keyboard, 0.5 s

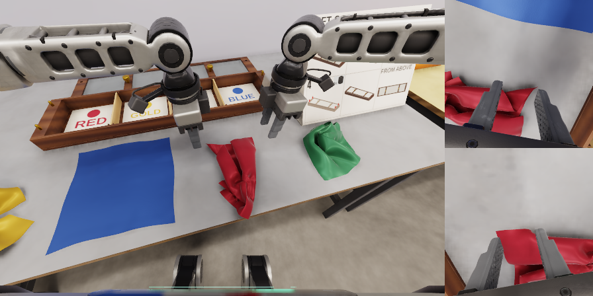R 123 330 328, -8 100 -2, 26 0 -97, 40. L -66 322 288, 6 100 1, -22 0 98, 40. Base. Head 0 52. Camera 413, 0 79 61, 100 0 0

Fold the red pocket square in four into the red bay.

R> a24 f8 w6 l1 x1 L> d19 f16 w16 q2 l1
